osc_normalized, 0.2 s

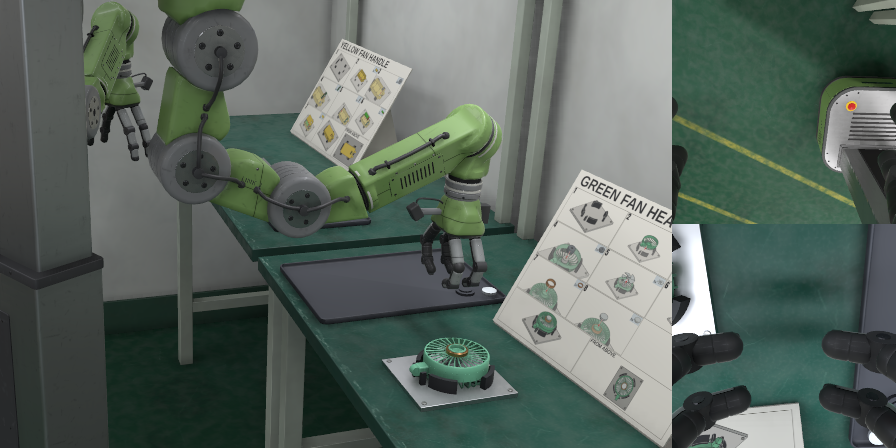R 437 -392 96, -7 3 -100, 50 86 -1, 43, tips 19 -30 131, 18 29 131, -18 29 131, -18 -29 131. L 406 426 156, 0 0 -100, 0 -100 0, 126, tips 18 74 147, 18 -74 147, -18 -74 147, -18 74 147. Base. Camera -843 -1190 745, 73 59 -35, 64 -76 5

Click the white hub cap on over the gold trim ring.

[0.253, 0.084, 0.004, 0.000, 0.000, 0.000, 0.29, 0.000, 0.000, 0.000, 0.000, 0.000, 0.000, 0.000, 0.000, 0.000, 0.000, 0.000, 0.000, 0.000, 0.000, 0.000, 0.000, 0.000, 0.000, -1.00, 0.000, 0.000, 0.000, 0.000, 0.000, 0.000, 0.000, 0.000, 0.000, 0.000, 0.000, 0.000, 0.000, 0.000, 0.000]
